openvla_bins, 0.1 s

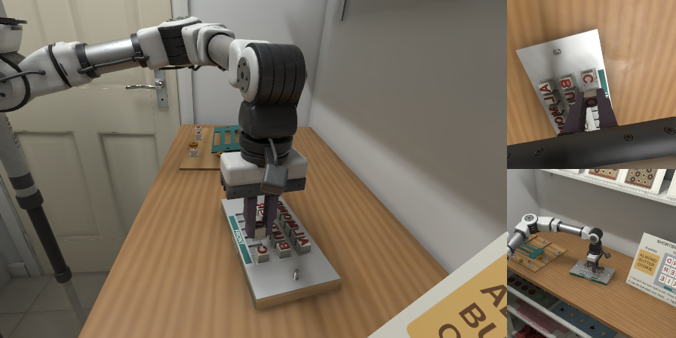R 8 90 401, -5 89 46, -95 9 -29, 17. Base. Camera 329, 5 -89 -45

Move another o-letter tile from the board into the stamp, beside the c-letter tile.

127 133 130 128 128 128 0 128 128 128
